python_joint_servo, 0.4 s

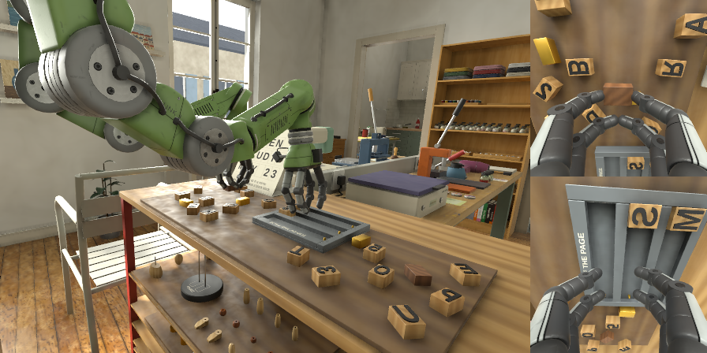R joints -14 9 37 68 108 149 118, 544 -129 73, 4 -17 -99, 98 18 1, 44, tips 18 -30 147, 18 30 147, -18 29 147, -18 -29 147. L joints -9 -5 51 68 116 152 -50, 503 135 76, 0 1 -100, 100 8 0, 34, tips 18 24 147, 18 -27 147, -18 -7 141, -18 7 141. Torso joints 706. Base. Camera 42 -614 285, 60 78 -20, 80 -60 3
right.servo_j([-0.240, 0.151, 0.642, 1.189, 1.892, 2.597, 2.061])
right.gripper.move(0.044)
right.move_thumb(0.018, -0.030, 0.147)
right.move_index(0.018, 0.030, 0.147)
right.move_middle(-0.018, 0.029, 0.147)
right.move_ring(-0.018, -0.029, 0.147)
left.servo_j([-0.152, -0.083, 0.892, 1.188, 2.020, 2.657, -0.880])
left.gripper.move(0.034)
left.move_thumb(0.018, 0.024, 0.147)
left.move_index(0.018, -0.027, 0.147)
left.move_middle(-0.018, -0.007, 0.141)
left.move_ring(-0.018, 0.007, 0.141)
torso.move(0.706)
base.move(0.000, 0.000, 0.000)

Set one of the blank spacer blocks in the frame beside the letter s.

right.servo_j([-0.110, -0.202, 0.862, 1.377, 1.816, 2.682, 1.781])
right.move_middle(-0.018, 0.029, 0.146)
right.move_ring(-0.018, -0.029, 0.146)
left.servo_j([-0.393, 0.091, 0.733, 1.163, 2.051, 2.622, -0.598])
left.gripper.move(0.020)
left.move_thumb(0.018, 0.008, 0.142)
left.move_index(0.018, -0.003, 0.140)
left.move_middle(-0.018, -0.005, 0.140)
left.move_ring(-0.018, 0.005, 0.140)
